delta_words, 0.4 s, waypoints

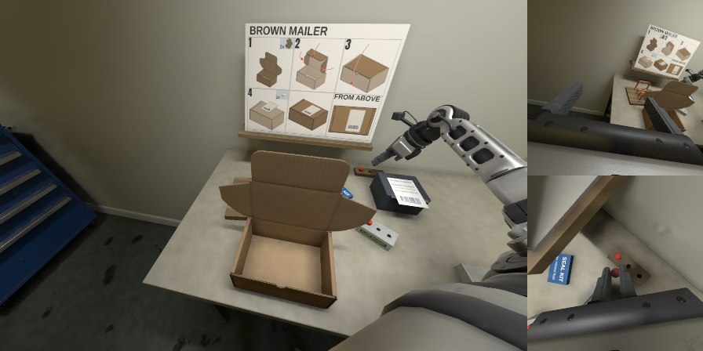R 409 380 506, -31 89 35, 73 -1 68, 15. L -375 94 60, 24 30 92, 97 -4 -23, 110. Base. Head -22 42. Camera 471, 0 67 74, 100 0 0

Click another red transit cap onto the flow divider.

R left 43 up 34 near 93 tipleft 1 close 15 L right 0 B500500500 E501500
